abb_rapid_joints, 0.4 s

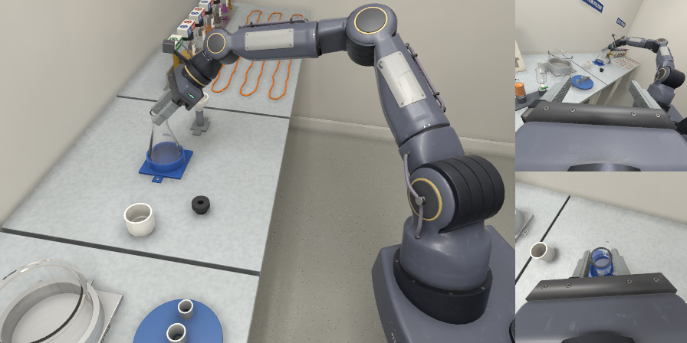R joints -96 -46 -119 66 -23 40 131, 514 -657 156, 73 1 -68, 1 -100 0, 38. L joints 30 24 2 107 60 87 57, 423 181 260, 15 -99 -7, -96 -16 24, 110. Torso joints 449. Camera 494 124 664, -21 -71 -67, -97 26 4
T_ROB_R: MoveAbsJ [-95.5,-46.4,-118.7,65.9,-22.7,40.3,131.3], vmax, fine, tool0;
T_ROB_R: g_MoveTo 38.1;
T_ROB_L: MoveAbsJ [29.7,24.0,1.9,107.3,59.7,86.7,56.6], vmax, fine, tool0;
T_ROB_L: g_MoveTo 110.0;
Set_torso [449.2];

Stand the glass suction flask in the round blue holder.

T_ROB_R: MoveAbsJ [-95.4,-47.7,-119.1,66.4,-23.1,38.9,130.7], vmax, fine, tool0;
T_ROB_R: g_MoveTo 28.2;
